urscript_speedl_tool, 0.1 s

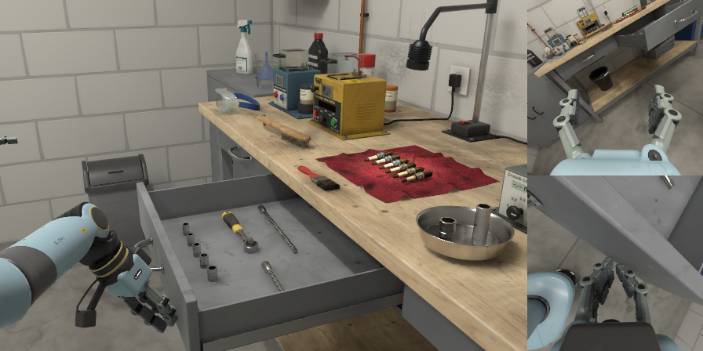R -172 535 724, 49 85 17, 78 -35 -51, 5. L -733 432 1348, 99 17 -1, -9 43 -90, 104. Camera 557, 0 35 94, 100 1 0

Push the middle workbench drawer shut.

speedl(in_tool([0.108, 0.082, 0.086, -0.09, 0.11, 0.39]), a=5) # right
rq_move(239) # right
speedl(in_tool([0.000, 0.001, 0.000, 0.00, 0.00, 0.00]), a=5) # left
rq_move(0) # left
